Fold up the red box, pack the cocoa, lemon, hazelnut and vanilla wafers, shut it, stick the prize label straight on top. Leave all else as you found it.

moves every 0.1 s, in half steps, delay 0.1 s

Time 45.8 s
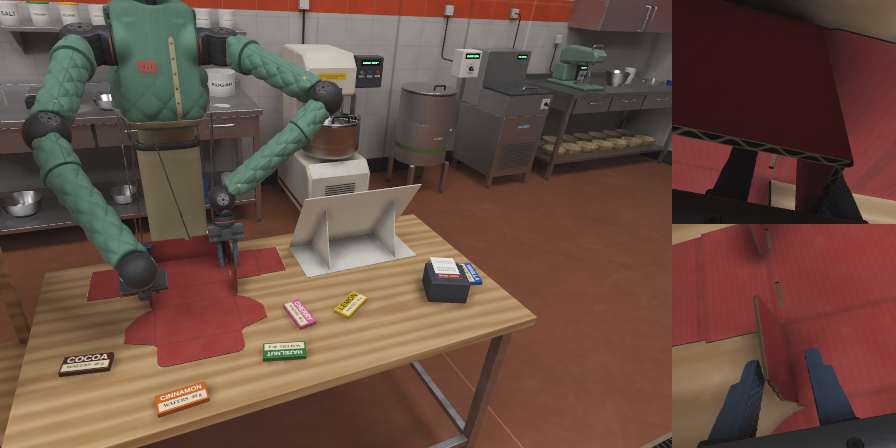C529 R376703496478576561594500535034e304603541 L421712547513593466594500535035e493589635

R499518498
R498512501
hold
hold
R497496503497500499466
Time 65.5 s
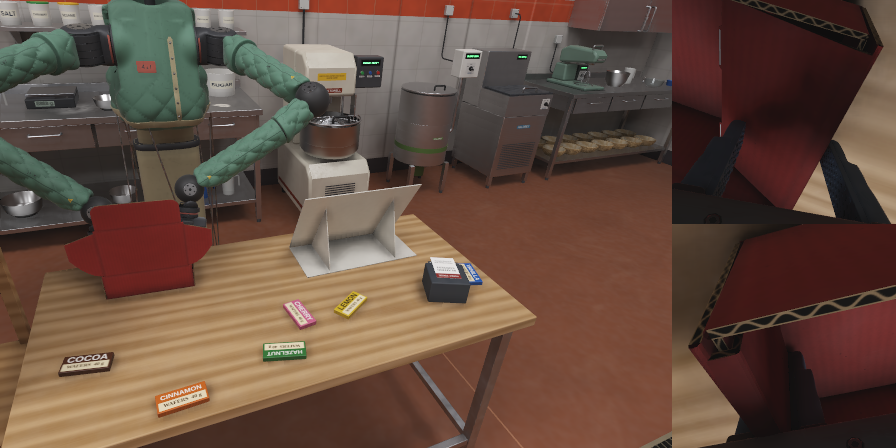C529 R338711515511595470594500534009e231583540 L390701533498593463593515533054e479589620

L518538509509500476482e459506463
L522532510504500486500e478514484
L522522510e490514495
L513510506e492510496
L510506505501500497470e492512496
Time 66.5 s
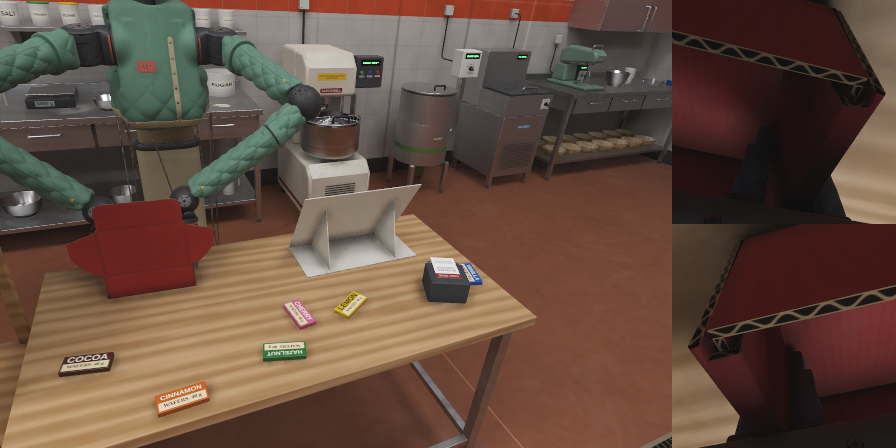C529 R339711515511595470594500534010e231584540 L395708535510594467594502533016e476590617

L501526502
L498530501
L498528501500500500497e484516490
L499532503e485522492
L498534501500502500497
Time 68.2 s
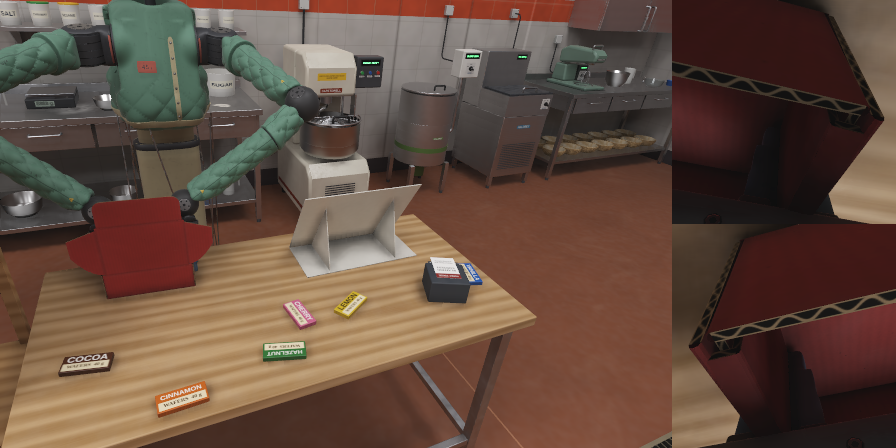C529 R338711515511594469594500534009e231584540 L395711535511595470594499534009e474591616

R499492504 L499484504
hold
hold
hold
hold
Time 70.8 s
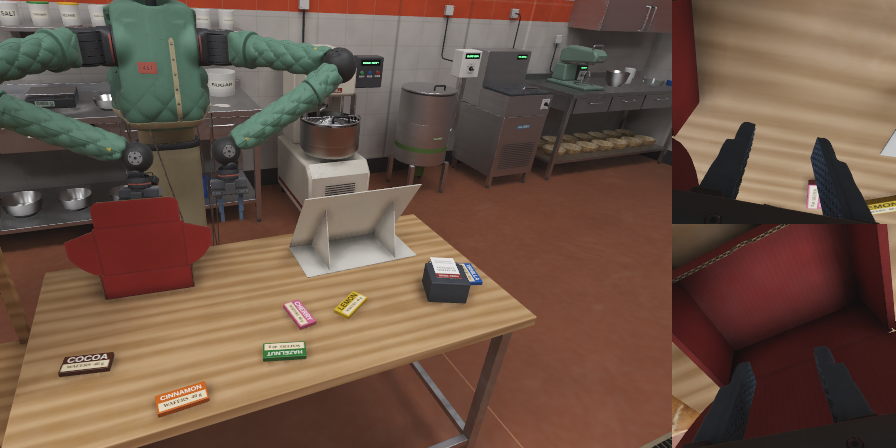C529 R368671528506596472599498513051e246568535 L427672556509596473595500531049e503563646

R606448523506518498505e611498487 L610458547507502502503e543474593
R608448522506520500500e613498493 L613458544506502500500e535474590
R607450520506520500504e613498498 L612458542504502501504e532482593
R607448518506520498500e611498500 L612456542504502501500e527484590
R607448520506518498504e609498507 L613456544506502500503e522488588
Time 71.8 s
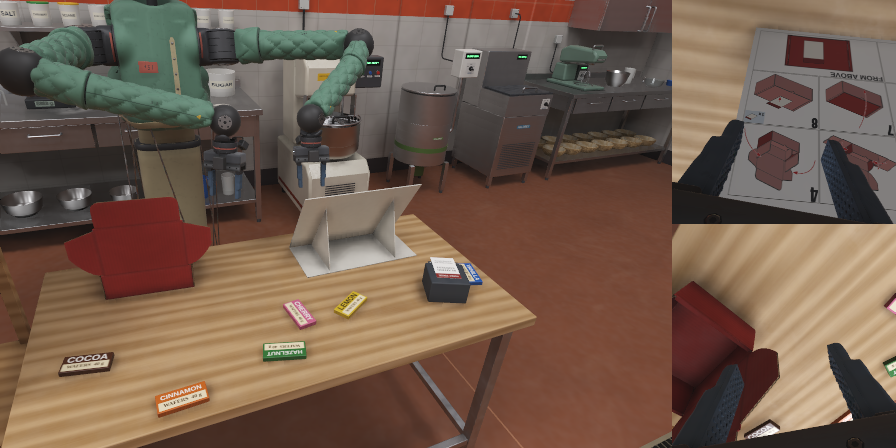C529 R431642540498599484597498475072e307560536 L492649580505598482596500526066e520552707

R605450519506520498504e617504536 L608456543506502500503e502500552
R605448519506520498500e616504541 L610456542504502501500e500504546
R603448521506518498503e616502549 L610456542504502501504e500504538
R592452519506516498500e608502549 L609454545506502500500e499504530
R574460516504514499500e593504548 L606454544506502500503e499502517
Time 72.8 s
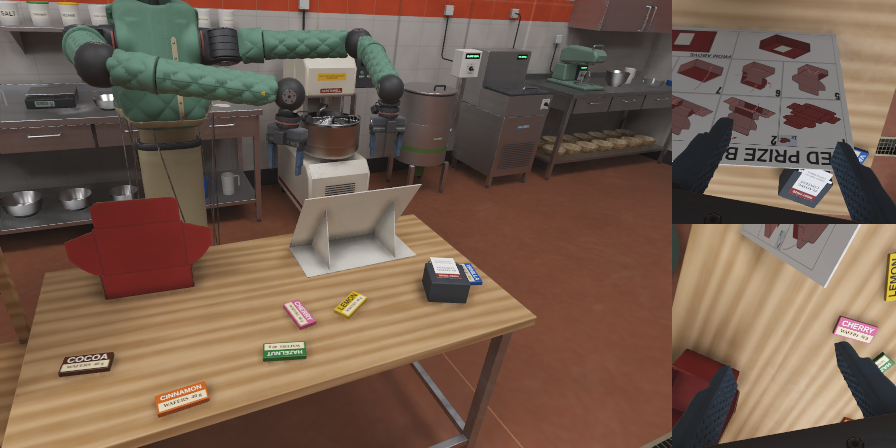C529 R468626546495600492589500454079e342557550 L551627602502600490598501522079e520553731

L535482516
L515490508502500499500
hold
hold
hold
hold
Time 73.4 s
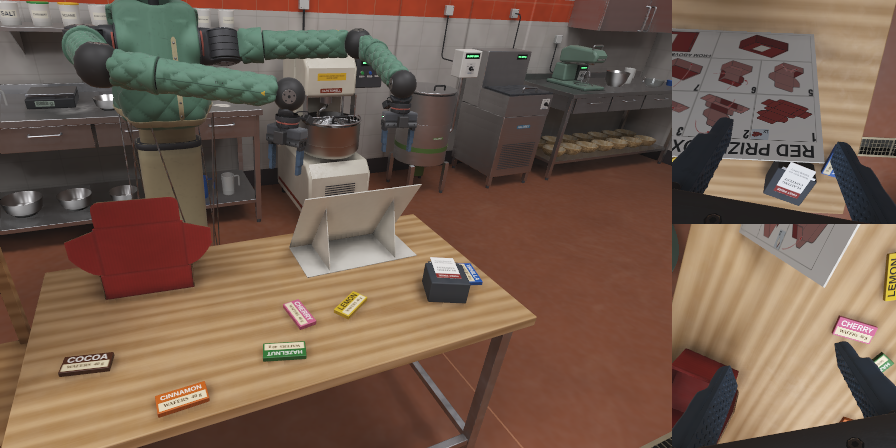C529 R468626546496600492589500454079e342557550 L556625604502600491598500522079e520553731

hold
R494496500 L492496501
R492496501 L491494499
R494496500
hold
R496496501
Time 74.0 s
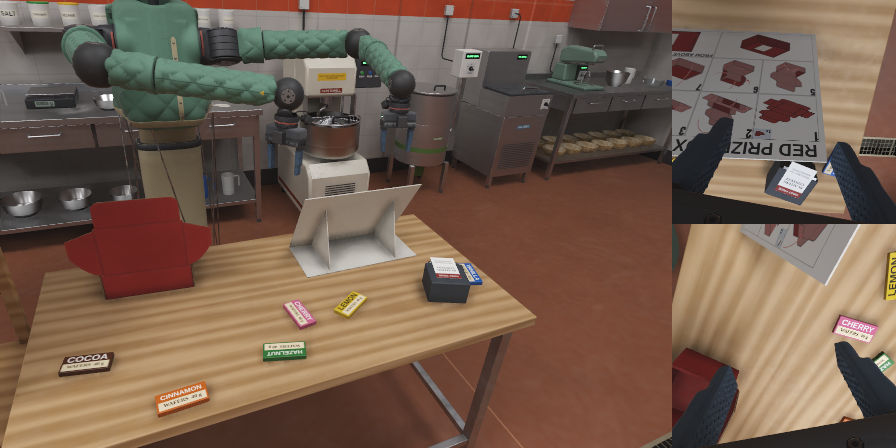C529 R467625546496600492589500454079e341557550 L555625604502600492598500522079e520553731

hold
hold
B502504499
L494496502 B506509498
B510513497
B513518497
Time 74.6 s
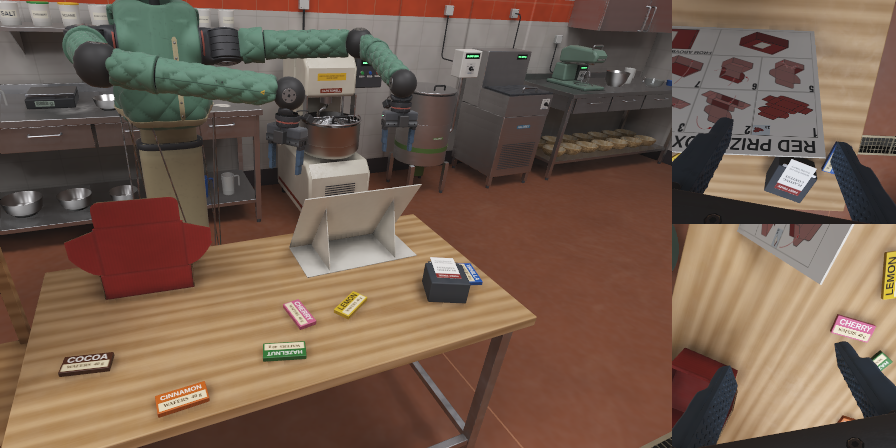C529 R469625544496600492588500453079e345558549 L558625602502600491598500522079e524553729

B515523496
B518527495
B521531494
B523534493
B525536493
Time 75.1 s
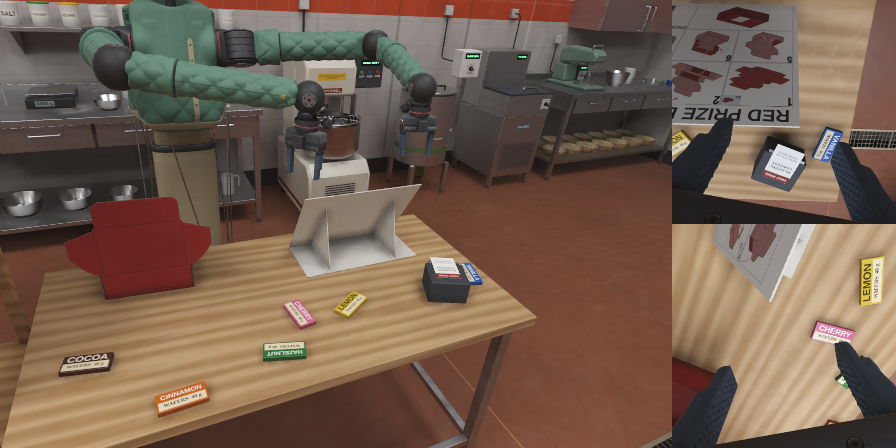C529 R485625538495600492587500451079e360557545 L575625593502600491598500520079e542553721

B526538493
B527539492
B528540492
B527539492
B526538492
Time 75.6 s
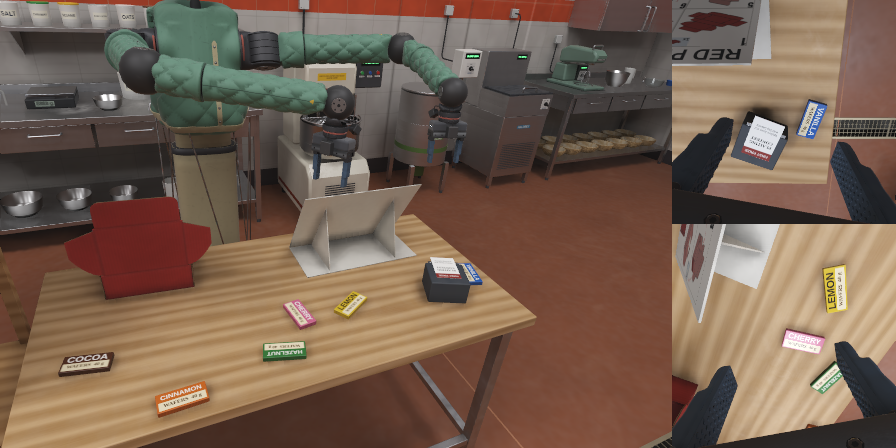C529 R505626528495600493586500449079e380557539 L596626581501600492599500517079e567553710

B526538493
B525536493
B522533493
B520529494
B517525495
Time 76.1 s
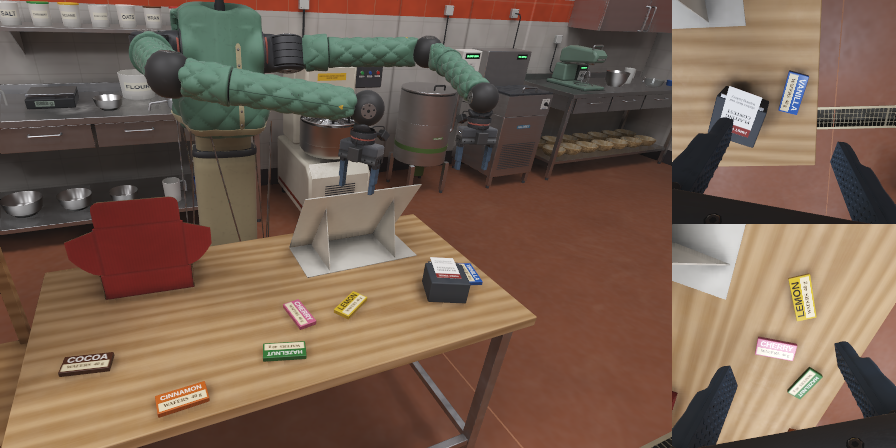C529 R522626518495600493585501447079e396557532 L615626569501600491599500514079e589553699

B515522496
B512517497
B508511498
B505507499
hold
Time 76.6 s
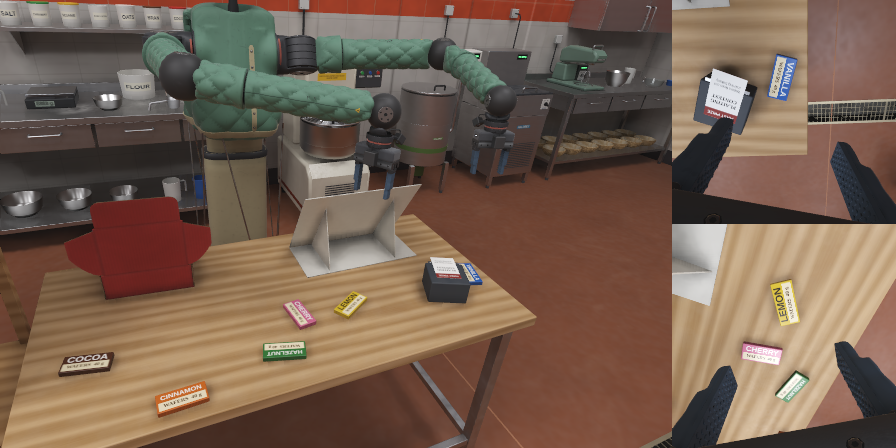C529 R529625514495600493584500446079e403557530 L623626564501600491599500513079e598553695

hold
hold
hold
hold
hold
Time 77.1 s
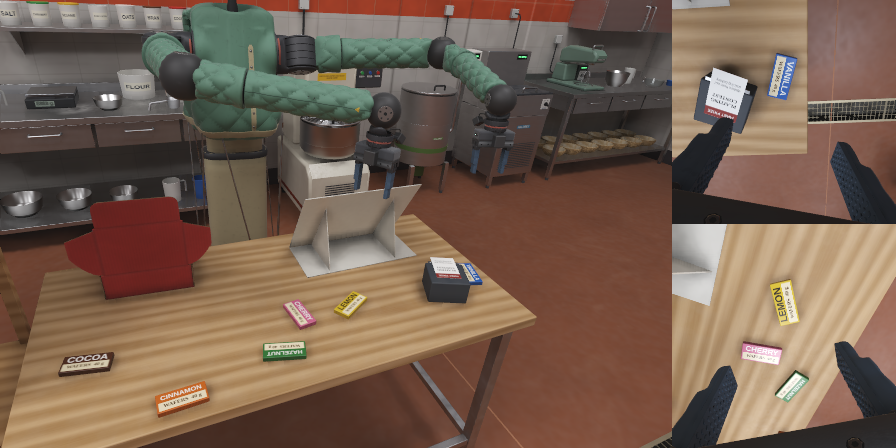C529 R529625514495600493584500446079e405557530 L623625564501600491599500513079e599553694

hold
hold
hold
R492544502 L494544502
R494596502 L494594500
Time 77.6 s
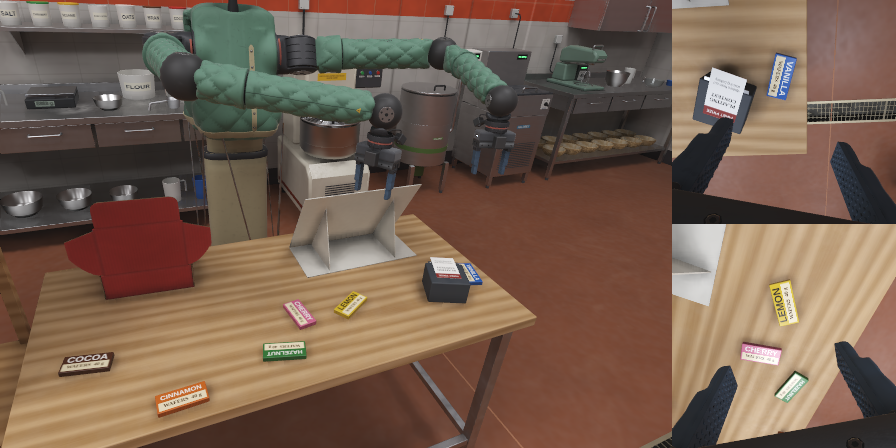C529 R530626514495600493584500446079e405557530 L623626564501600491599500513079e599553694

R496622499e530578516 L496620499e501520451
R497618499e531570517 L497616499e501514449
R496612501e527572519 L496612501
R492612502e526576521 L492608502
R492608502e527574525 L493606504
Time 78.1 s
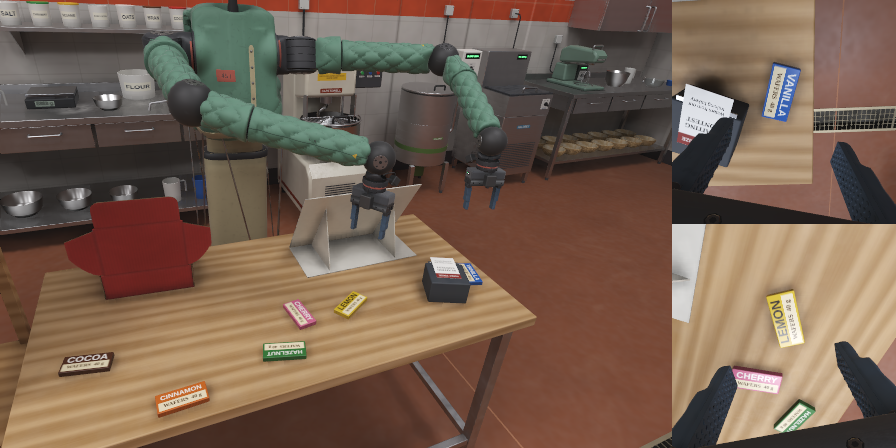C529 R529659514495600493584501446079e407574531 L622659563501600492599500513079e599558687

R492606502e534576529 L492604502
R494596502e535572531 L494596502e495546445
R496578499499502498500e533560529 L496578499499502498500e498548454
R496554501 L496554501e495536459
R496530501 L496528501e496522461
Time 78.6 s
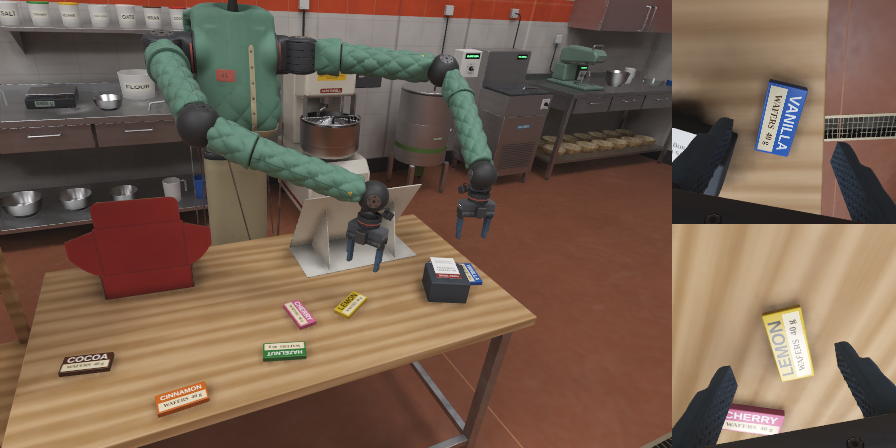C529 R528685514495600493583500445079e410589535 L622685563501600492599500512079e599566679

R497510503 L497508503e497512470
hold
hold
hold
L498496501
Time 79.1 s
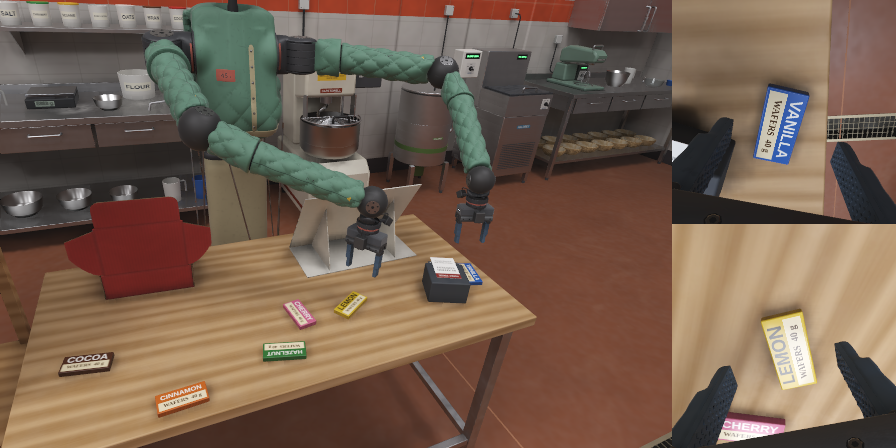C529 R528688514495600493583500445079e410592535 L621688563502600491599500512079e599568677

hold
L498496501
R498496501 L501496502
L499494503
R499496503
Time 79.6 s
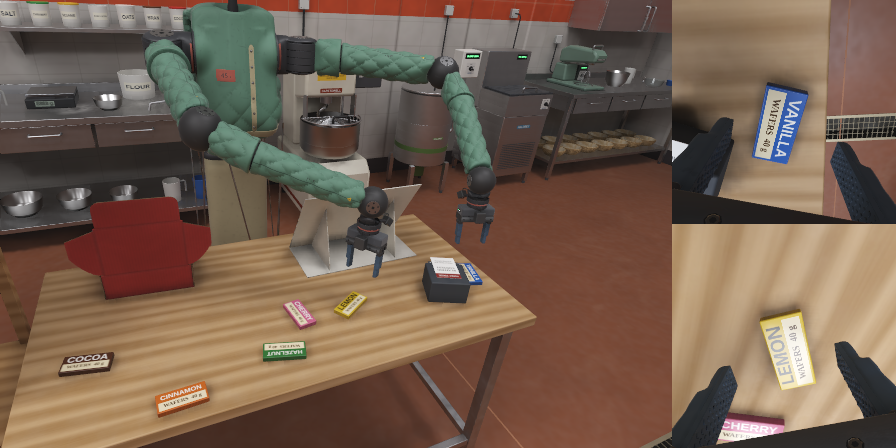C529 R528688514495600493583500445079e410592536 L622688563501600491599500512079e599568677

hold
hold
R476514472 L504514467500500500495
R457534444500498500500 L507536437500500500494
R460558446 L504558440
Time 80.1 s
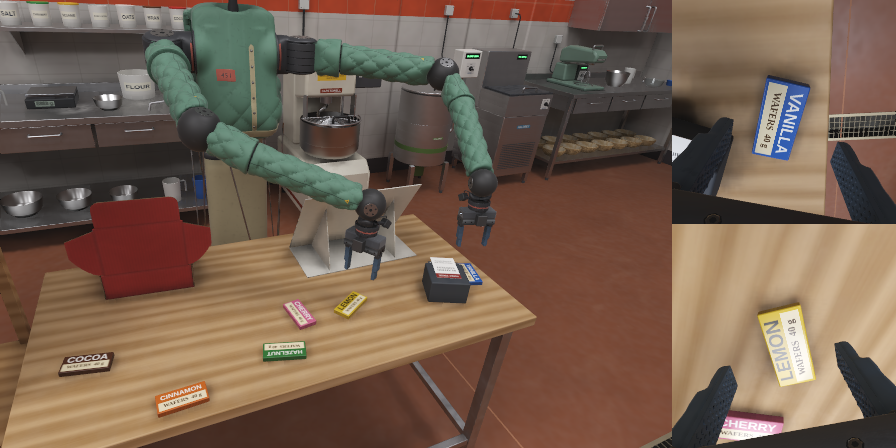C529 R524691508495600493584500445079e407594535 L623691556501600491599500512074e598570668

R476574472e526554529 L502572466e478548412
R489572493e537552536 L501572491e481546433
R497558503e539548538 L501558502e484544449
R498542507 L500540506e485540461
R495532504 L495530504e485536461
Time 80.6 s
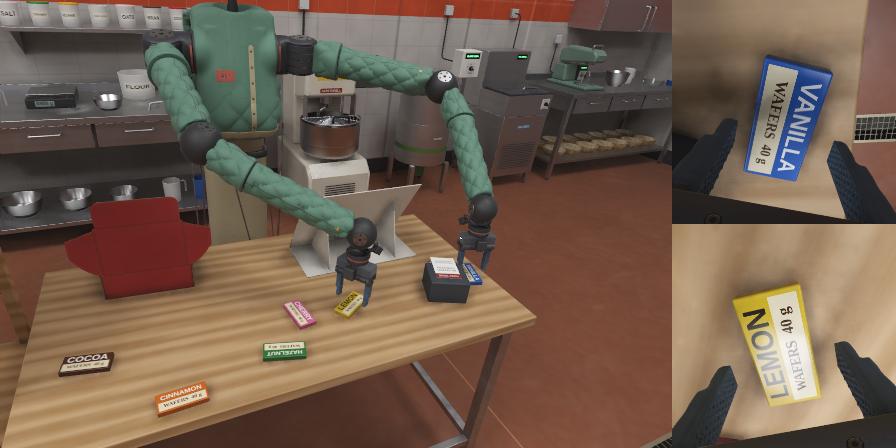C529 R522709504495600493584500446079e410604539 L624710552501600491599500512073e595578658

R494520500 L496518499
R496512499 L496510499
R497506499 L498502501500500500500
hold
hold
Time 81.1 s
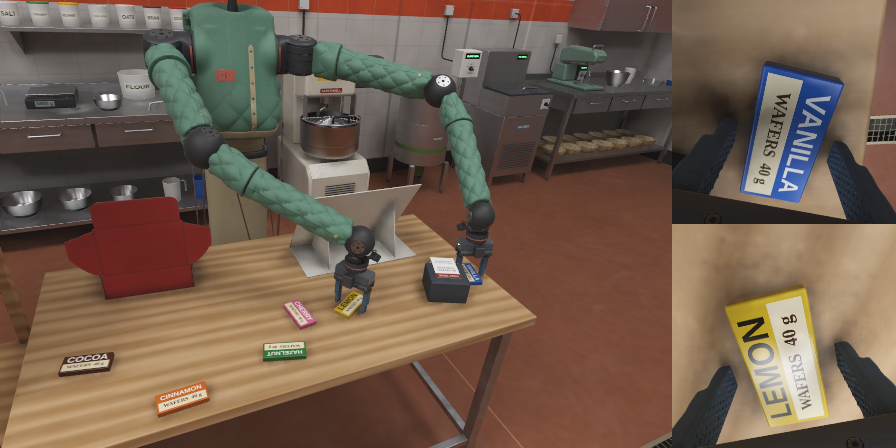C529 R521713503495600493584500446079e411607540 L623713552501600491599500512073e594581655

R499494504500500500467 L497494503500500500473
L497494503
hold
hold
L498496501500500500492
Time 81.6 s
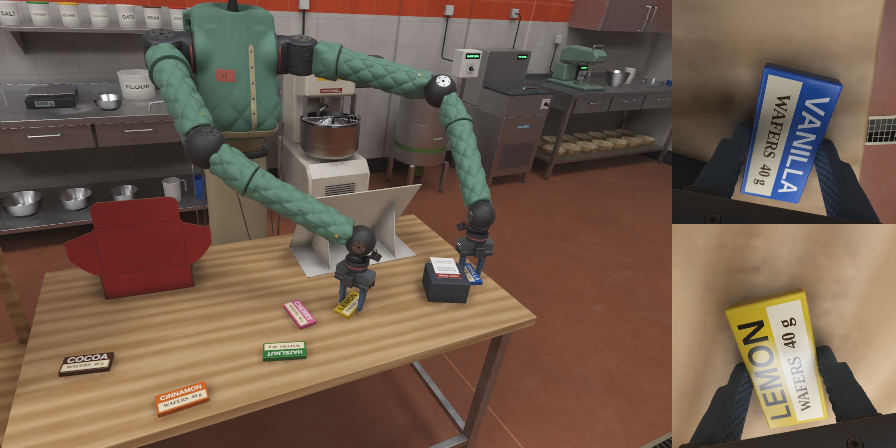C529 R522713504495600493584500446051e411607541 L624713552501600491599500512050e594581656

R496496501498500501493
hold
L497496503499500498505
hold
hold
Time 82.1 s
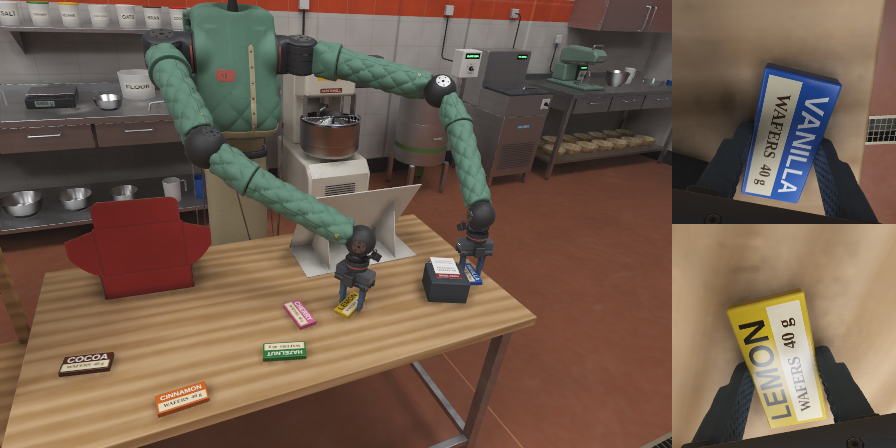C529 R522713504495600493584500446049e411606541 L624713552501600491599500512049e594581656

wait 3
R493446504499498498500 L498444501
R483396507 L498390501e509462514
R455380517500496500500 L494362502e510450524
R426398530503490501500 L485366505e508460518
R409410536502488499500e418448455 L459384503e507468517
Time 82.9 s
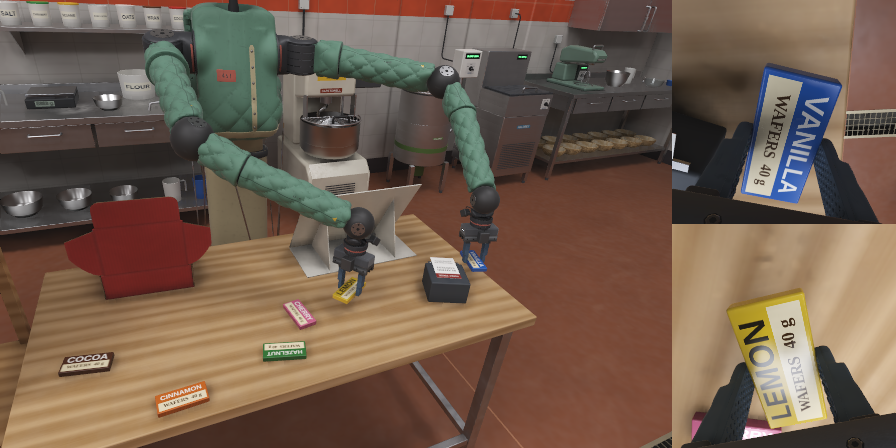C529 R516695506496600492585499448049e396593529 L623692552501600491599500512049e597569666

R405420537502488499500e418450461 L429404495501498502500e504474507
R405424537501488502500 L408422494503496501500e501478497
R405426539501488502500 L395434494503496501500e500484494
R405426539503488501500 L389440496500496500500e496486489
R401422540503486501500 L387438494e498484486
